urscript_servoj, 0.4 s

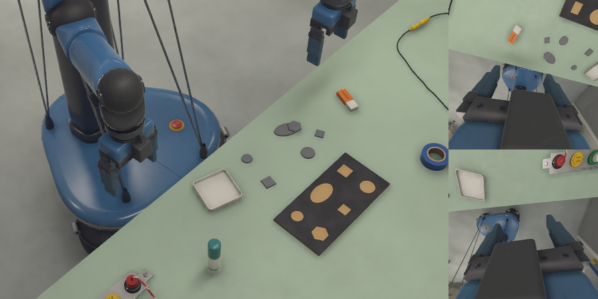R joints 27 16 98 0 -114 -27, 474 -416 161, 0 0 -100, 0 -100 0, 94. L joints -15 29 81 0 -111 15, 583 82 182, 0 0 -100, 0 -100 0, 94. Torso joints 762. Camera 1101 -971 1295, -36 49 -79, 79 62 2
servoj([0.4695, 0.2849, 1.7088, -0.0001, -1.9937, -0.4694]) # right
rq_move(0) # right
servoj([-0.2592, 0.5125, 1.4181, 0.0003, -1.9307, 0.2604]) # left
rq_move(0) # left
set_torso([0.762])

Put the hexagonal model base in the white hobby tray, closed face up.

servoj([0.3234, 0.2575, 1.7173, -0.0006, -1.9757, -0.3653]) # right
rq_move(109) # right
servoj([-0.1830, 0.4879, 1.4583, 0.0009, -1.9464, 0.1844]) # left
